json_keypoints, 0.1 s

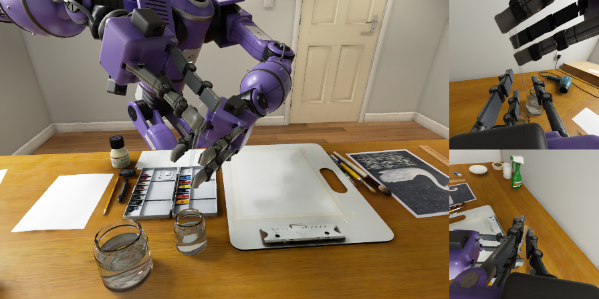R 643 -498 280, 82 7 -57, 9 -100 0, 11. L 621 -493 195, 25 -97 -5, -90 -25 36, 36. Camera 917 -748 416, -58 66 -47, 75 66 -1
{"right": {"points": [544.9, -506.2, 348.5, 641.8, -482.2, 280.1, 644.5, -512.9, 280.2]}, "left": {"points": [591.8, -376.5, 200.9, 596.2, -499.6, 204.6, 646.6, -485.6, 184.6]}}

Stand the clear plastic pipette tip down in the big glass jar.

{"right": {"points": [544.4, -510.1, 346.5, 641.3, -486.6, 278.1, 644.0, -516.4, 278.2]}, "left": {"points": [589.7, -370.3, 200.9, 594.4, -493.4, 204.6, 644.7, -479.3, 184.6]}}
